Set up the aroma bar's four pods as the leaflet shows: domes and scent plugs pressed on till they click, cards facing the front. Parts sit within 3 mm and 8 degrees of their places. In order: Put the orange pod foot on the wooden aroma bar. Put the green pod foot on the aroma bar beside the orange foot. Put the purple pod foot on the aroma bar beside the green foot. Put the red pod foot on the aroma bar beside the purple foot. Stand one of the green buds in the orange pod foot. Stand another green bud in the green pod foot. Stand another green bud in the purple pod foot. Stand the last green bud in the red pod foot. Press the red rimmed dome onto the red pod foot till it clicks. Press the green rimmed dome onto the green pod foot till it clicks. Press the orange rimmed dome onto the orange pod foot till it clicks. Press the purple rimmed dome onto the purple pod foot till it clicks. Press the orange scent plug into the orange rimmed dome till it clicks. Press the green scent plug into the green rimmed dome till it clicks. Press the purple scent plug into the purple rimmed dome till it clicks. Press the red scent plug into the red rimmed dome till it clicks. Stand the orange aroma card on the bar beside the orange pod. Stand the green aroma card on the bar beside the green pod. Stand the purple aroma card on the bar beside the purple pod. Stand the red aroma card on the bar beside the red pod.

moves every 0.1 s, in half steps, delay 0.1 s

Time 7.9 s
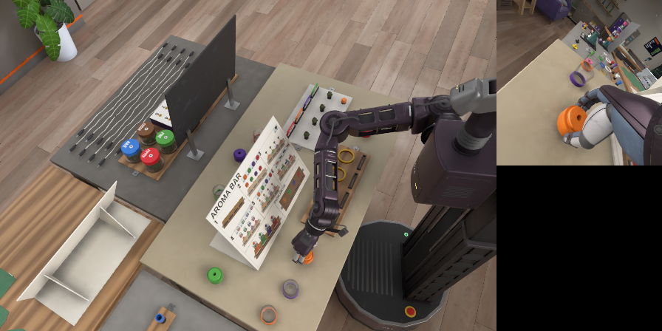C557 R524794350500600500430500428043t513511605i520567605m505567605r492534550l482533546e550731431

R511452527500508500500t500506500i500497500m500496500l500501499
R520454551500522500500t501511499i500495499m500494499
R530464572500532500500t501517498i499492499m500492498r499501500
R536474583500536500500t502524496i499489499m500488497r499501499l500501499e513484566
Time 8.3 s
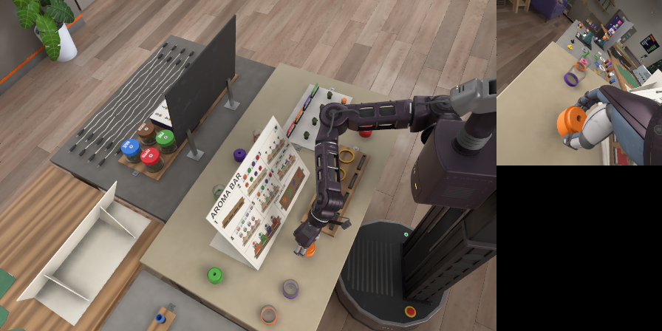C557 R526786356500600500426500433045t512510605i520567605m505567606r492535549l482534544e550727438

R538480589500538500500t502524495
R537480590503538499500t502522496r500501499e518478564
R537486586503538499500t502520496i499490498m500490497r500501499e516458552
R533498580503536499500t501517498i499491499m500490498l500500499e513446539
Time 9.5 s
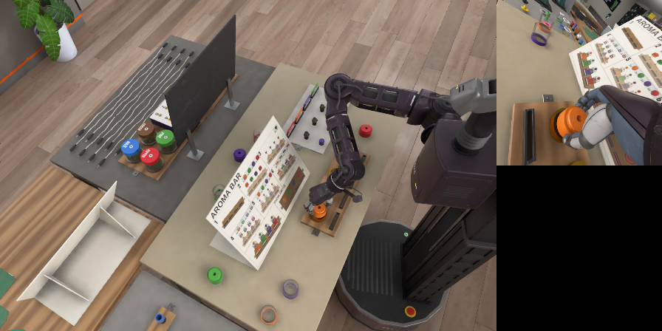C557 R538786388500600500404500473044t513510604i520567605m505566605r491536547l481535543e556718458

Rt501519497
Rt501518497
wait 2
R502502496499500502500t501517497i499492499
R502506496498500504500t501517498
R501512498498500504500m500492498
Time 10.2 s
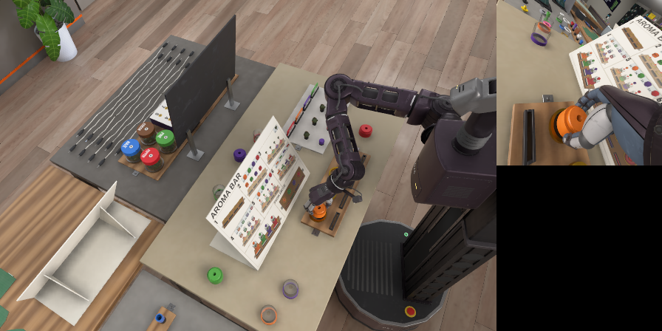C557 R538786387500600500404500473043t513511604i520567605m505566605r491536547l481535543e556718458

R501516498
R501520498
R501520498
hold
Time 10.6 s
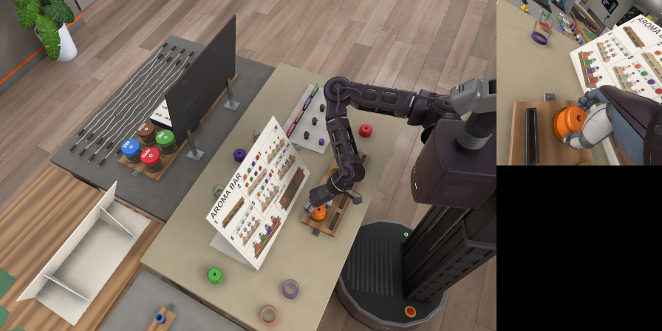C557 R538789387499600499404498473044t513510605i520567605m505566605r491536547l481535543e556722458

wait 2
Rt500508499i499496500m500496499
Rt500499500i500499500m500499500
Rt500498500i500502500m500502500
Rt500496500i500504500m500504500
Rt500496500i500505500m500505500
hold
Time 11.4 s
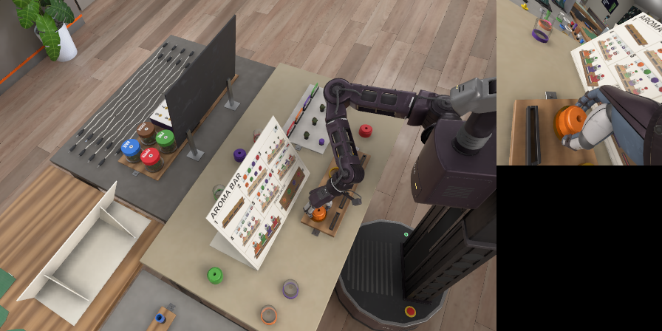C557 R537791387499600499404498473048t513508605i520569605m505568605r491536547l481535543e556723458

Rt500499500m500503500r500498502l500499503
Rr500498503
R501490498r500498506l501499505
R501470498t500501500l501499503
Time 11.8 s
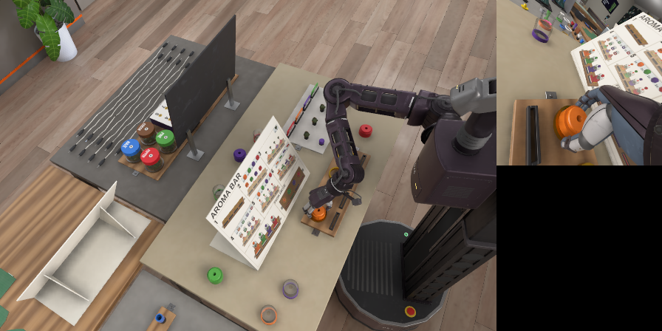C557 R537791387499600499404498473055t513505605i520572605m506573605r491534549l481534545e556723458

R502454496t500498500i500503500m500503500e497456501
R502448496r500500502l500500501e497434496
R502458496r500500502l500500501e499444493
R501480498l500500501e501472498
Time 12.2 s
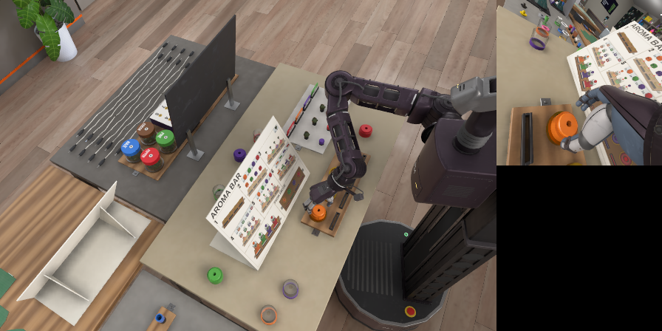C557 R537782387498600499404498473059t513504605i520575605m506575605r491534554l482533548e556715458

Rl500500501e500490496
Rr500500501l500500501
hold
Rl501500501
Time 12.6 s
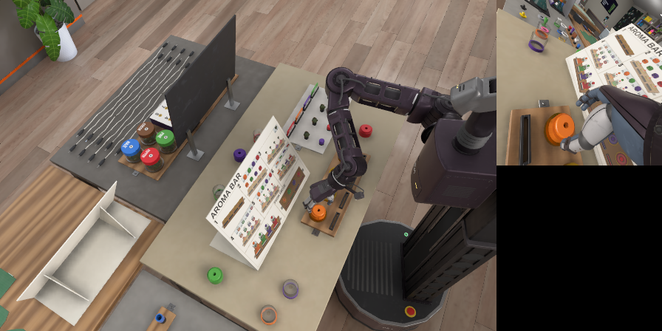C557 R537780387499600499404498473060t513503605i520575605m506576605r491534555l482533549e556711457

hold
B501503500
B505511501
B510524502
B515536504
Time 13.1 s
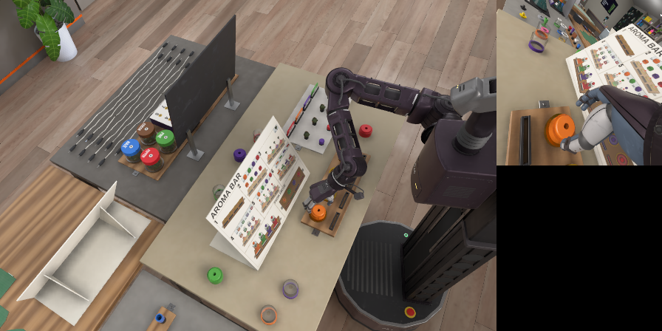C557 R537780386498600499404498473060t513503605i520575605m506576605r491534556l482533550e554711455

B519546505
B521553505
B523558505
B523558505
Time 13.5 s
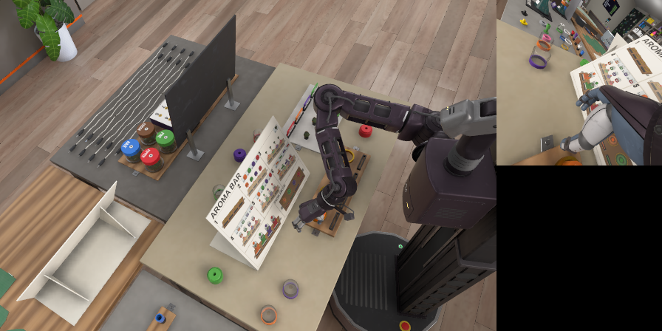C557 R526780367499600499404498472060t513503605i520575605m506576605r491534556l482533550e542711437

B523556506
B521551505
B518543504
R504498502 B514533503
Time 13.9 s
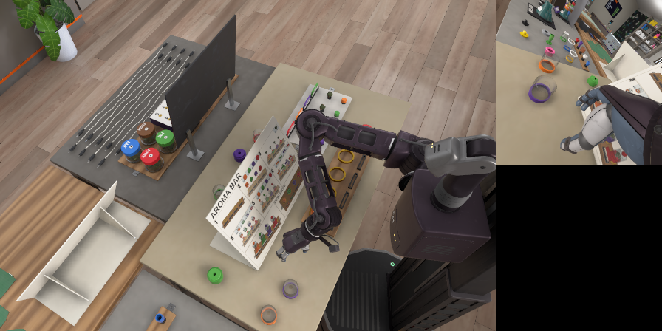C557 R512780343499600499405499470060t513503605i520575605m506576605r491534556l482533550e528711414

B509522502
hold
hold
hold
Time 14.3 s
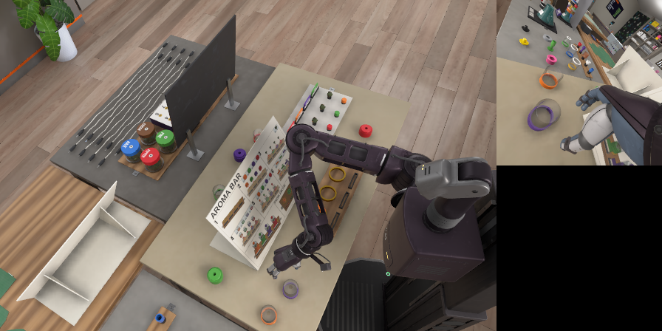C557 R506780333499600500405499469060t513503605i520575605m506576605r491534556l482533550e522711404

hold
hold
hold
hold
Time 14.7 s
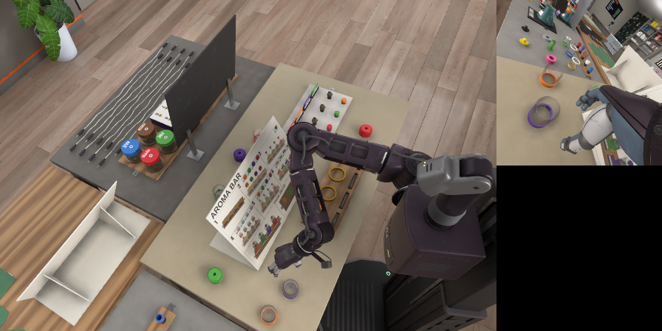C557 R507780334499600499405498469060t513503605i520575605m506576605r491534556l482533550e522711405

hold
R478498490500510500500
R450498479500520500500
R424498469500530500500
